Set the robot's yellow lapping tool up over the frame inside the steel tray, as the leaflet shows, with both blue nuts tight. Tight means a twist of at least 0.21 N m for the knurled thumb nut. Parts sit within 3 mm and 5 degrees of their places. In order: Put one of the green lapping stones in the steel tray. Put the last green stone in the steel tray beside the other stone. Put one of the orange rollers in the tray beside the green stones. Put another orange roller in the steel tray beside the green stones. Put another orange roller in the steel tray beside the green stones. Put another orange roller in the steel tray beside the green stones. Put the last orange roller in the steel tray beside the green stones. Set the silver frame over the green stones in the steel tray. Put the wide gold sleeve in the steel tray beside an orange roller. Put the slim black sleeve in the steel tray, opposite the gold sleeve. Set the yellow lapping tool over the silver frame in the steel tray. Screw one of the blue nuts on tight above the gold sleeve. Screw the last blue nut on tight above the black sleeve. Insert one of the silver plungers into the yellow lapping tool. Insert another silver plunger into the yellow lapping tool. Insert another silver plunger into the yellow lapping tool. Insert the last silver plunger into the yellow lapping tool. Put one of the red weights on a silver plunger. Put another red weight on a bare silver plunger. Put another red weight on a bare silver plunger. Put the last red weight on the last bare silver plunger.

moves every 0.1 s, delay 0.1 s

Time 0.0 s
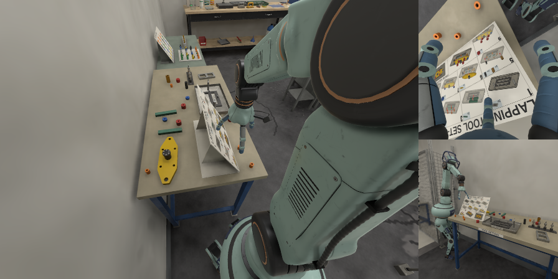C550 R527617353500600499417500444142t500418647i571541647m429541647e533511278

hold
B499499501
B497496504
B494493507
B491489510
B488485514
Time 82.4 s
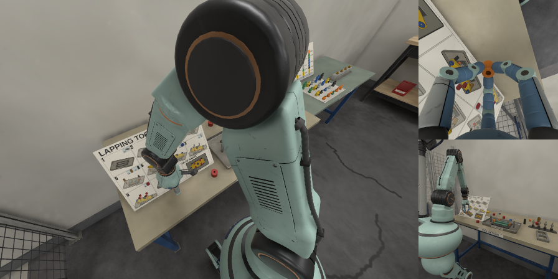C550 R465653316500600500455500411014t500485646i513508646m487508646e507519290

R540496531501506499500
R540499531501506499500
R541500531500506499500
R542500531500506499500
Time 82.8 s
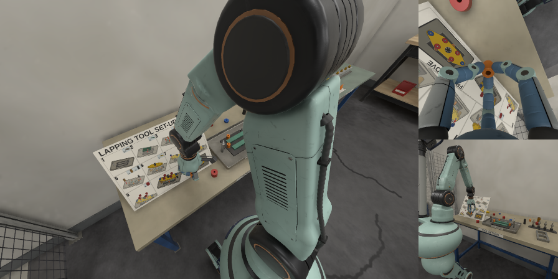C550 R481651327500600500448500415014t500485646i513508646m487508646e516517292

R542500532501507499500m512492493
R541500531501507499500
R541500532501506499500
R540500532501506499500
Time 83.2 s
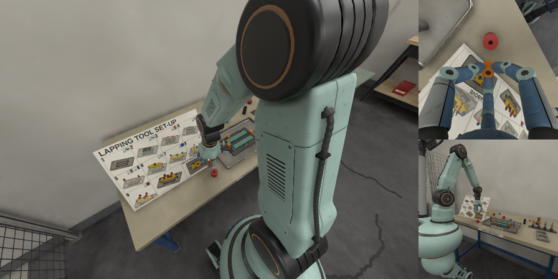C550 R501651343499600500438500421014t500485646i513508646m487507646e522517296

R541500532500506499500
R542501531500507499500
R542501532501507499500
R541500532501506499500
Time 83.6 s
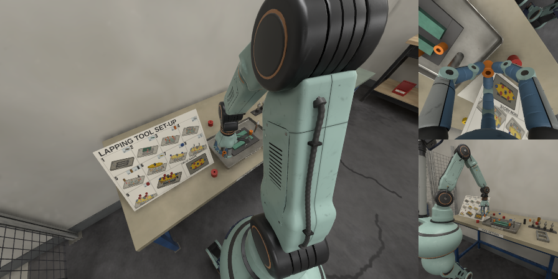C550 R520651356499600500431499428014t500485646i513508646m487507646e527519303

R540500532501505499500
R540501531500506499500i488491492
R538503529500505499500
R535504527501505499500
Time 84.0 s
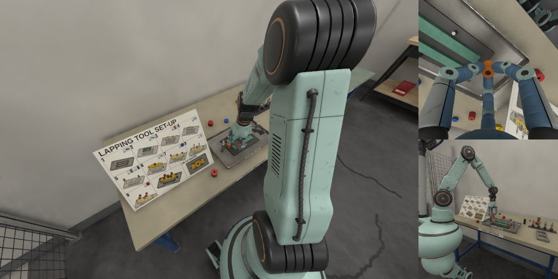C550 R537651370499600500425499434014t500485646i513507646m487507646e533522311

R530507523501504499500
R525510519501503499500
R517514513500502499500
R510515508500502499500
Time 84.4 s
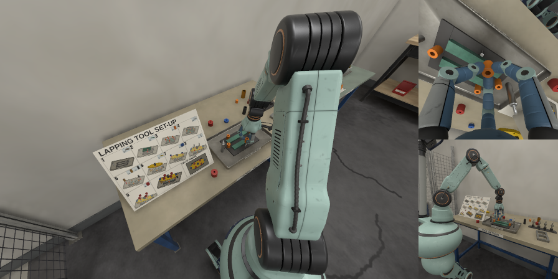C550 R549654378500600500422500438014t500485646i513507646m487507646e539528319

R504510504
hold
hold
hold
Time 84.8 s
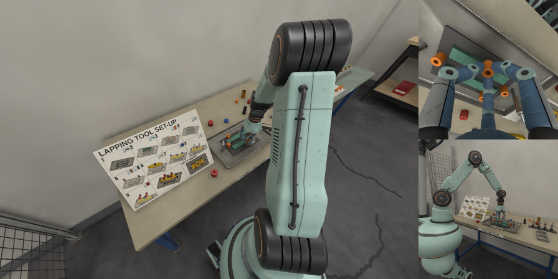C550 R552658380500600500421500439014t500485646i513507646m487507646e540531323

R498505500501500501500
R498509501
R499508501
R499505500
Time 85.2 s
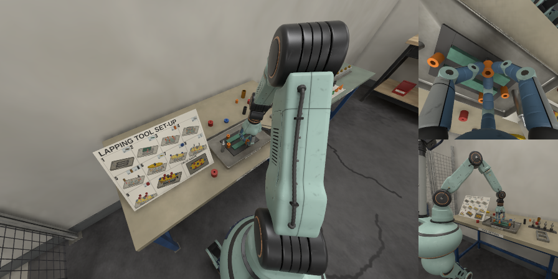C550 R551661381500600501421500439014t500485646i513507646m487507646e540531324

R499504500
R500505500
R500506500i489491493m511492493
R500506500
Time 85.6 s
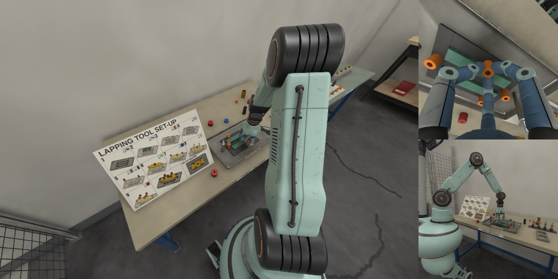C550 R551663381500600501421500439014t500485646i513507646m487507646e540533325

R500507500
R500508500
R500506500
R500504500
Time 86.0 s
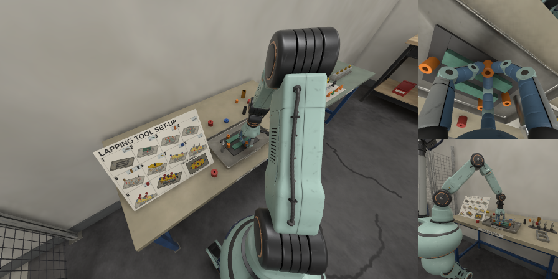C550 R551666381500600501421500439014t500484646i513507646m487507646e541534327

hold
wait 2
Rt500508496i491494495m508494495
Rt500503499i497498499m503498499
Rt500499500i501500500m499501500
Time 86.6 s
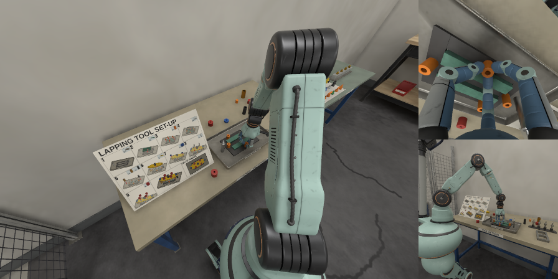C550 R551667381500600501421500439014t500484646i513507646m487507646e541535328

Rt500497500i503502500m497502500
R500501500t500495500i504502500m496502500
Rt500493500i507504500m494504500
hold
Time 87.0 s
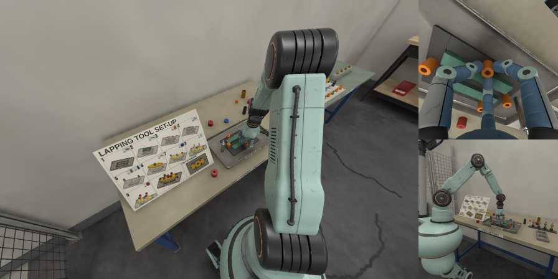C550 R551667381500600501421500439020t500481646i515508646m484508646e541535328

Rt500497500i504503500
hold
hold
R500489500t500497500i503502500m497502500
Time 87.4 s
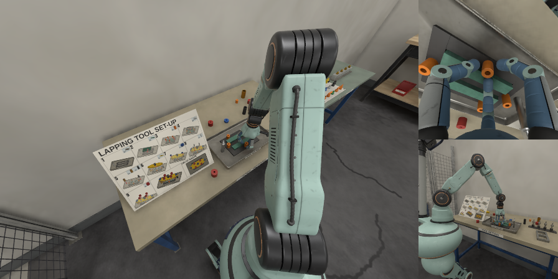C550 R551667381500600501421500439032t500476646i521512646m480512646e541535328

R498479500
R491472503500499500500
R481471507
R468477513500498500500
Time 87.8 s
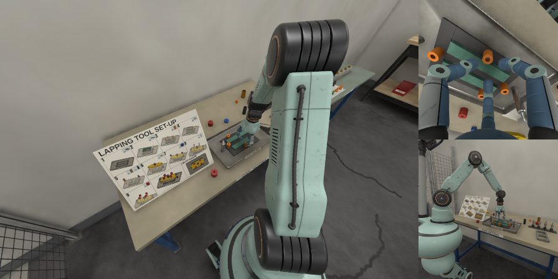C550 R548657382500600501421500439038t500473646i523513646m477513646e539531324

R457485518
R451492520499498500500
R451497520499497500500
R451499520500497501500
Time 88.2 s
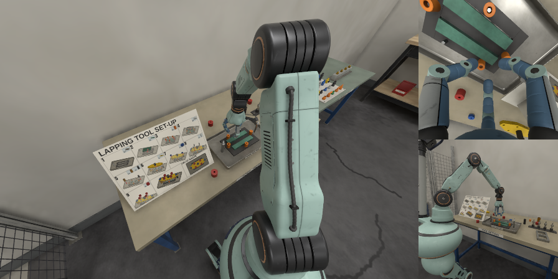C550 R529651390500600500423500436038t500473646i524514646m477513646e532531323

R450500520500497501500
R451500519500497501500
R450500520500497501500
R451500520501497500500
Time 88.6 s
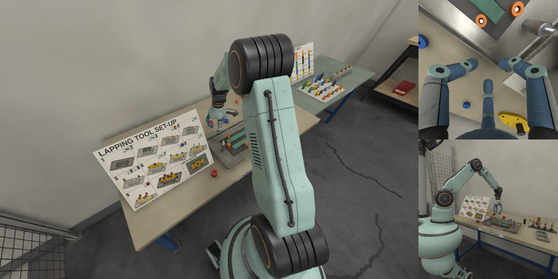C550 R507651399500600500426500432038t500473646i524514646m477513646e523537328

R451501520501498500500
R455502518500498501500
R459504517500498501500
R467507514
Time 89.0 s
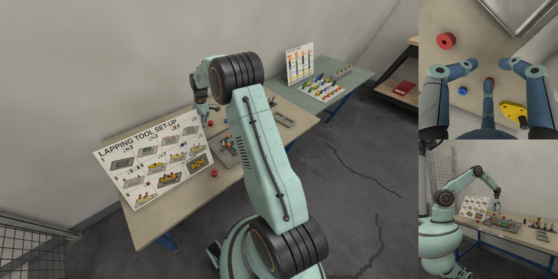C550 R489651406500600500428500430038t500473646i524514646m477513646e513547334

R475510510500499501500
R486508505
hold
hold
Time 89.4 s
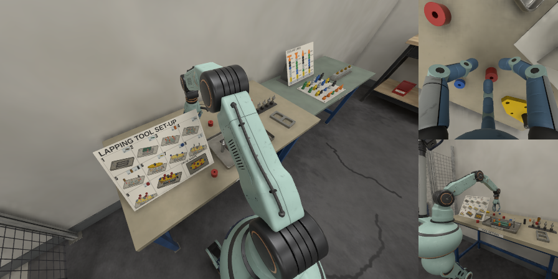C550 R478655411500600499429500429038t500473646i524514646m477513646e508556337

R500499500501500500500
hold
R500500500
hold
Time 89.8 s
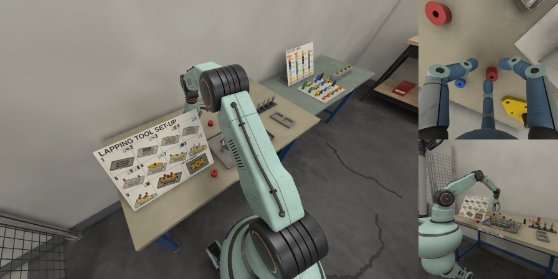C550 R478655411500600500429500429038t500473646i524514646m477513646e508555337

B501498500
B501495500
B502492500
B502489500
B503485500
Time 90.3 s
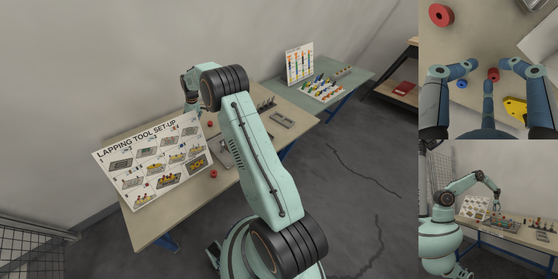C550 R478655411500600500429500429038t500473646i524514646m477513646e508555337

B504482500
B505479500
B505476500
B505474500
